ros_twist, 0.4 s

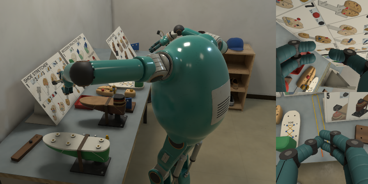R 470 -301 221, 66 39 -64, 51 -86 0, 0, tips 0 -5 145, 12 4 146, -12 4 146. L 508 395 195, 75 -15 -65, 63 -12 76, 19, tips 0 19 129, 12 -17 131, -12 -17 131. Base. Camera -641 1038 834, 60 -64 -48, -73 -68 0

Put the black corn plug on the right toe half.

right_twist: {linear: {x: 0.000, y: 0.000, z: 0.000}, angular: {x: 0.00, y: 0.00, z: 0.00}}
right_gripper: {position: 0.000}
right_thumb: {thumb_x: 0.000, thumb_y: 0.000, thumb_z: 0.000}
right_index: {index_x: 0.000, index_y: 0.000, index_z: 0.000}
right_middle: {middle_x: 0.000, middle_y: 0.000, middle_z: 0.000}
left_twist: {linear: {x: -0.066, y: 0.229, z: -0.006}, angular: {x: 0.07, y: 0.06, z: 0.38}}
left_gripper: {position: 0.020}
left_thumb: {thumb_x: 0.000, thumb_y: 0.000, thumb_z: 0.000}
left_index: {index_x: 0.000, index_y: 0.000, index_z: 0.000}
left_middle: {middle_x: 0.000, middle_y: 0.000, middle_z: 0.000}
cmd_vel: {linear: {x: 0.000, y: 0.000}, angular: {z: 0.000}}
